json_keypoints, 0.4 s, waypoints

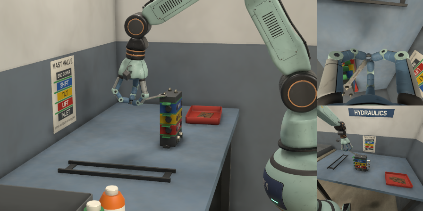R 448 -182 177, 10 -12 -99, 63 -76 15, 13, tips 0 -18 132, 12 5 130, -11 8 131. Base. Camera 606 1310 505, -16 -96 -22, -99 16 0
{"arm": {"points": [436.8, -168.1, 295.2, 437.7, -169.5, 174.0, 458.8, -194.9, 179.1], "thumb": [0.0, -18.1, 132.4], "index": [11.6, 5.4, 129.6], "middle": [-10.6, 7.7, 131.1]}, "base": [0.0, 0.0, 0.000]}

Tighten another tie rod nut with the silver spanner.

{"arm": {"points": [440.9, -168.4, 294.7, 445.0, -174.7, 174.5, 457.5, -190.3, 177.5], "thumb": [0.0, -6.9, 126.4], "index": [-3.4, -3.6, 116.8], "middle": [4.4, -2.3, 114.2]}, "base": [-0.1, -0.2, 0.000]}
